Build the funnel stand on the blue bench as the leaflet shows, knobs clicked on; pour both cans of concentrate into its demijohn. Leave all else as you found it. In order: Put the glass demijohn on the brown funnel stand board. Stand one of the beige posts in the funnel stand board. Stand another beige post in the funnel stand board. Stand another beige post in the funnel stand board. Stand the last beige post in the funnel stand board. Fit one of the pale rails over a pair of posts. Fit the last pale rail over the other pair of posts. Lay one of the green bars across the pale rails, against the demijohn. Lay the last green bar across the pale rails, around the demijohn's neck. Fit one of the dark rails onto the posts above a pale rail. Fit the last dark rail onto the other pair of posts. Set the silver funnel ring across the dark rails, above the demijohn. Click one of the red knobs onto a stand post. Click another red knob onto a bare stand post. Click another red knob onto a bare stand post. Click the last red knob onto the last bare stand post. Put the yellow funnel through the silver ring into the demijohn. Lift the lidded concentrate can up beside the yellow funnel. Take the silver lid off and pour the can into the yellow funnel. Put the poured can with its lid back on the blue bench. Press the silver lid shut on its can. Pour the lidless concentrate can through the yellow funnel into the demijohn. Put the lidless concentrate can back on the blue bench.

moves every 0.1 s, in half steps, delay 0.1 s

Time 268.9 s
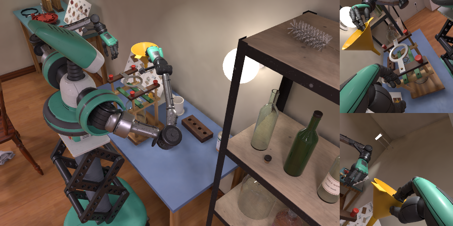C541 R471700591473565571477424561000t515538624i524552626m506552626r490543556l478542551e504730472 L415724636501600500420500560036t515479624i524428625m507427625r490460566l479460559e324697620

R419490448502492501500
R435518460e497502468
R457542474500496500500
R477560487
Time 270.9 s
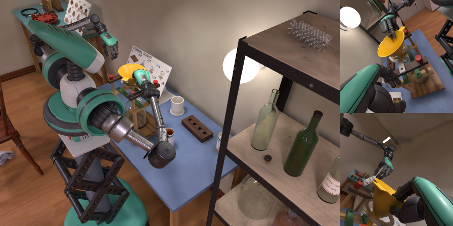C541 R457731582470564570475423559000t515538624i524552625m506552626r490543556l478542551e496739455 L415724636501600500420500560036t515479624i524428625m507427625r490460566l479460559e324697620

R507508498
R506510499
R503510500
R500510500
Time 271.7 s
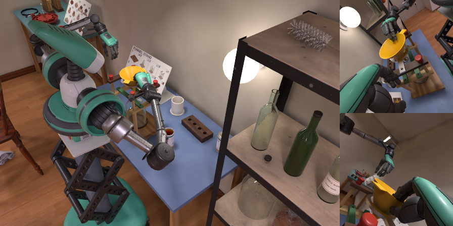C541 R458735582470564570475423559000t515538624i524552625m506552626r490543556l478542551e494741454 L415724636501600500420500560036t515479624i524428625m507427625r490460566l479460559e324697620

R500510497
R500506500
hold
hold
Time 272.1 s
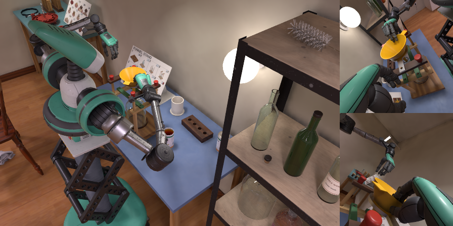C541 R458736582470564570475423559000t515538624i524552625m506552626r490543556l478542551e494741454 L415724636501600500420500560036t515479624i524428625m507427625r490460566l479460559e324697620

hold
hold
hold
Rt501508498i499496499m500496498
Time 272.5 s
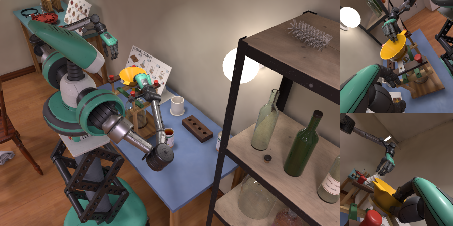C541 R458736582470564570475423559000t515538624i524552625m506552626r490543556l478542551e494741454 L415724636501600500420500560036t515479624i524428625m507427625r490460566l479460559e324697620

R501498498t499500500i500500501m500499500
Rt500499500i500501500m500501500
Rt500499500i500502500m500501500
Rt501498499i500503499m500502499
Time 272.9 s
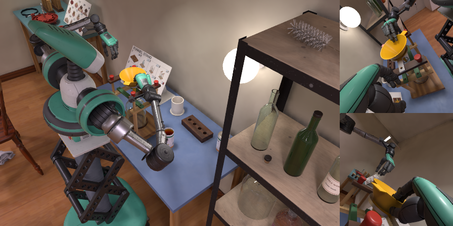C541 R458736582470564570475423559003t515536625i525554626m506554627r490543556l478542551e494741453 L415724636501600500420500560036t515479624i524428625m507427625r490460566l479460559e324697620

Rm500503499
Rt500492500i500509500m500510499r500499504l500499501
Rt499490500i500512500m500512500l501498505
Rt499493500i499510500r500498507l500499504
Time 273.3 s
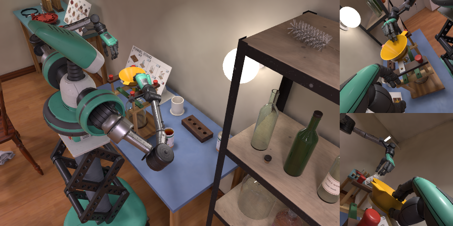C541 R458736582470564570475423559022t515528624i525564625m506565626r490542560l479540554e494741453 L415724636501600500420500560036t515479624i524428625m507427625r490460566l479460559e324697620

Rl500499503
Rt500499500r500500503l500500502
Rr500500502
Rr500500502l500500502
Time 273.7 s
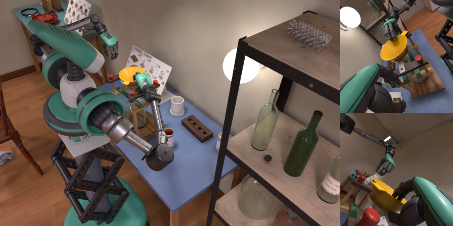C541 R458736582470564570475423559026t515526624i524567625m506567626r490541564l478540557e494741453 L415724636501600500420500560036t515479624i524428625m507427625r490460566l479460559e324697620

hold
R501492496l500500502
R505474484
R513456470500502500500r500499501l501500501
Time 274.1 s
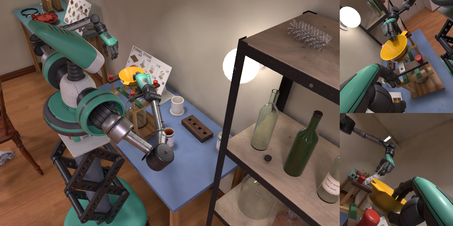C541 R459734581470564570475423559026t515526624i524567625m506567626r490541565l478540559e494740452 L415724636501600500420500560036t515479624i524428625m507427625r490460566l479460559e324697620

R524446458496506502500e513450457
R539450452489510504500e511436446
R563468450484518508500
R584488453480524510500
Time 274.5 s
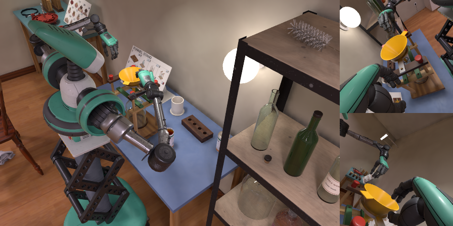C541 R467725571473568568481427565026t515526624i524567625m506567626r490540566l479539559e496729442 L415724636501600500420501560036t515479624i524428625m507427625r490460566l479460559e324697620

R596508460477528510500
R604520466476528509500t500496500i500504500m500504500
R606528473476530509500t500490500i500510500m500510500
R605534477477530507500t500485500i500515500m500515500
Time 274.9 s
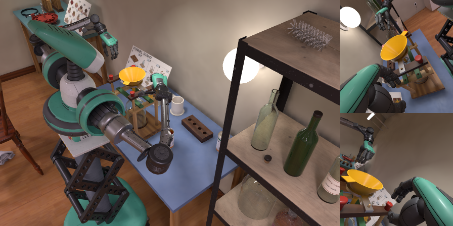C541 R490730563482578560503440580040t515520624i524574626m506574626r490540566l479539559e494719433 L415724636501600500420500560036t515479624i524428625m507427625r490460566l479460559e324697620

R606538480475530506500t500483500i500517500m500517500
R606540483475530506500t500482500i500517500m500517499
R604542486476532505500t500484500i500515500m500516500
R604546489478532506500m500510500
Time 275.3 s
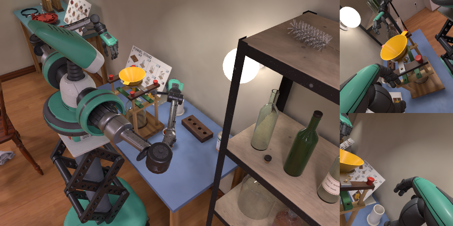C541 R512739560490587549523454586083t515498625i524596626m506596626r490540566l479539559e494717433 L415724636501600500420500560036t515479624i524428625m507427625r490460566l479460559e324697620

R603548491479532504500
R602550492478532503500
R600552491478534503500
R600556491479534504500
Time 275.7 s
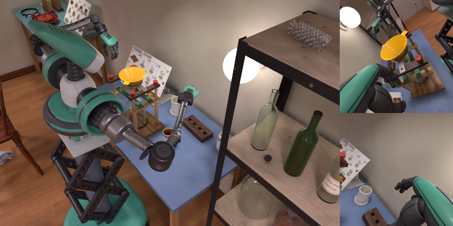C541 R530748558495592538541467585087t515495624i524598626m506598626r490540566l479539559e497721438 L415724636501600500420500560036t515479624i524428625m507427625r490460566l479460559e324697620

R599558492479534504500
R596560493479534504500e518516546
R594562492480534503500
R594564489480534503500
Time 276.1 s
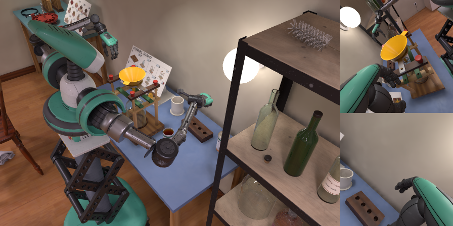C541 R550761555499597525561481577087t515495624i524598626m506598626r490540566l479539559e500725447 L415724636501600500420500560036t515479624i524428625m507427625r490460566l479460559e324697620

R593568488480534503500
R588572487482536501500
R585576484482536501500
R581580484483536502500
